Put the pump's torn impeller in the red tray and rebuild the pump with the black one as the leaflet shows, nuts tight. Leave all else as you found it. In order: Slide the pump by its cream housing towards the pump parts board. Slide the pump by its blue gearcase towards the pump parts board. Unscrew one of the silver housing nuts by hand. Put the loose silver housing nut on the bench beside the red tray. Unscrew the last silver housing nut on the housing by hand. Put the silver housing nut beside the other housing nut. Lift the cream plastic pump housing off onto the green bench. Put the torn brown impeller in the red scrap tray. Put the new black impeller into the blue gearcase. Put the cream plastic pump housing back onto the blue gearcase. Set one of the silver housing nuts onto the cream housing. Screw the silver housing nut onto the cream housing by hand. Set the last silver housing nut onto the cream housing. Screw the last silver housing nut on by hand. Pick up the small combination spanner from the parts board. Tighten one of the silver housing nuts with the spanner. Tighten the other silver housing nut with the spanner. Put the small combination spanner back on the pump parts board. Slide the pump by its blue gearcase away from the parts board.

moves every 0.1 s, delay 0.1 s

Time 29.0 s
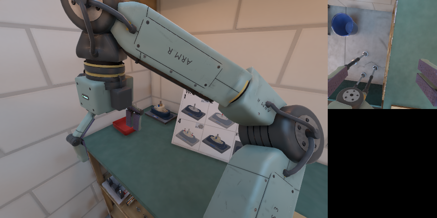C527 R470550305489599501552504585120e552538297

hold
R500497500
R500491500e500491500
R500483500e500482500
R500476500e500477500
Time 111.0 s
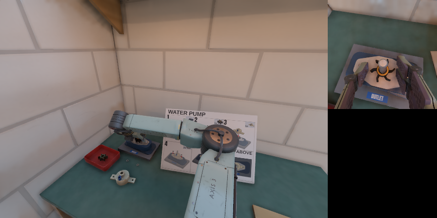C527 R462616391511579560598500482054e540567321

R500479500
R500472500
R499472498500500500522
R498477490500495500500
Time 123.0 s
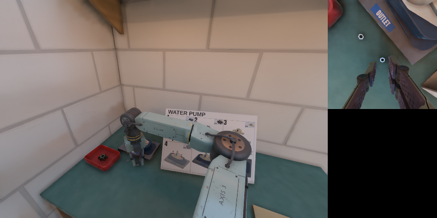C527 R466628359500600500590500543024e547571318

R500513500
R500507500
hold
hold
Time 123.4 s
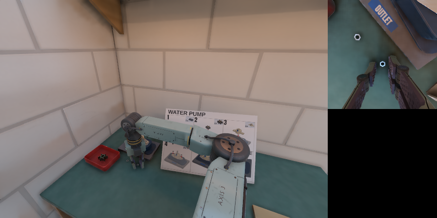C527 R466633359500600500590500543023e547573318

R500500500500500500483
hold
hold
hold
hold
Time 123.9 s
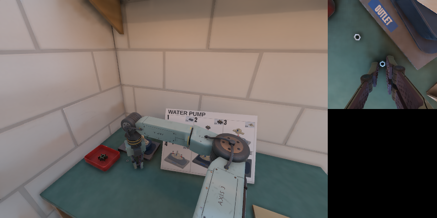C527 R466633359500600500590500543010e547573318

hold
R500500500500500500496
hold
hold
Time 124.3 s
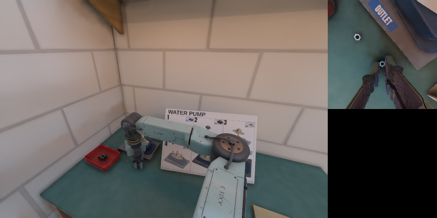C527 R466633359500600500590500543009e547573318

hold
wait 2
R500487500
R501474502
R503466509
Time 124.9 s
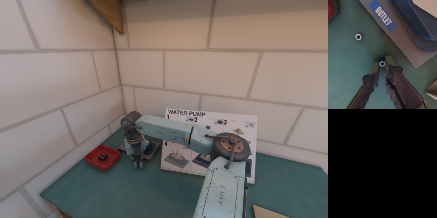C527 R466628359500600500590500543009e547571318

R506466519
R509465531
R512464540
R513466544500501500500
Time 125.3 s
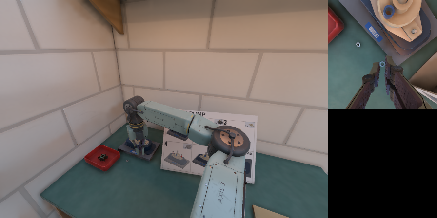C527 R470613371500600500590500543009e543564319

R512473541
R509485531
R507498522
R503510511
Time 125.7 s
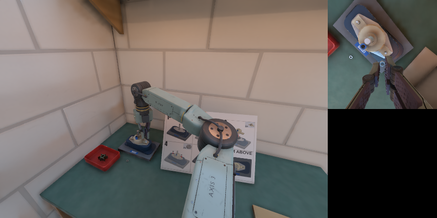C527 R474605384500600499591501542009e537562321

R501516504
R500512500
R501505500
hold
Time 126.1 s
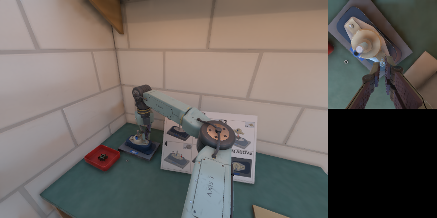C527 R474610385500600500590500543009e537564322

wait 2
R500502500
R499505500
R499506500
R500506500
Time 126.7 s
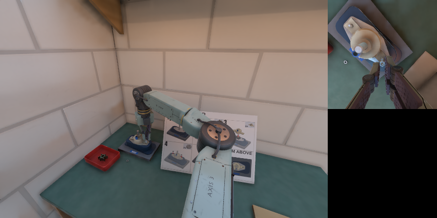C527 R474611386500600500591500543009e537565322

R500506500
R500506500
R500506500
R500506500
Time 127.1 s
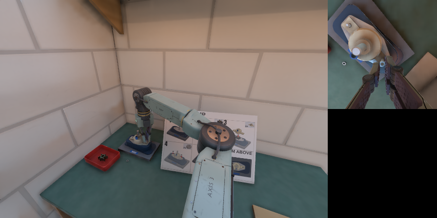C527 R474614385500600500590500543009e537566322

R500506500
R500506500
hold
hold
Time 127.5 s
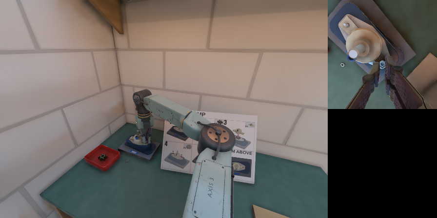C527 R474616385500600500591500543009e538567322

hold
R500500500500500500540
R500500500500500500540
R500500500500500500540
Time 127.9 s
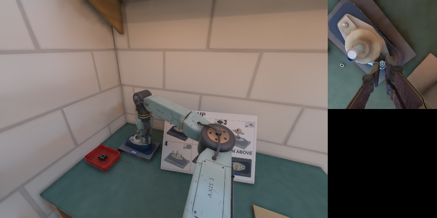C527 R474616386500600500591500542012e538567322

R500500500500500500540
R500500500500500500540
R500500500500500500540
R500500500500500500536
